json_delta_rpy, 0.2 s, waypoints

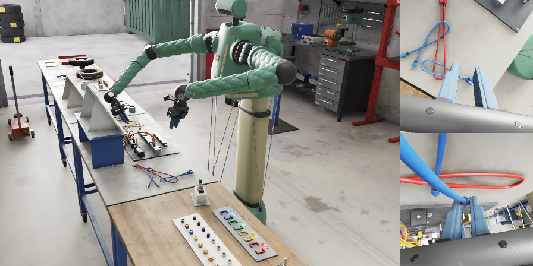R 706 -335 870, -36 60 -71, -85 -52 0, 12. L 656 417 1096, 12 -31 -94, -93 -36 0, 22. Base. Camera 1395 2230 1866, -41 -83 -38, -90 43 2

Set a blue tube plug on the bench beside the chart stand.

{"right": {"position": {"x": 8.6, "y": -42.5, "z": 7.9}, "rotation": {"roll": 0.1, "pitch": 0.0, "yaw": 0.0}, "grip": 0.00}, "left": {"position": {"x": -0.1, "y": -0.4, "z": 0.3}}, "base": {"forward": -0.1, "left": 0.0, "turn_left": 0.0}}
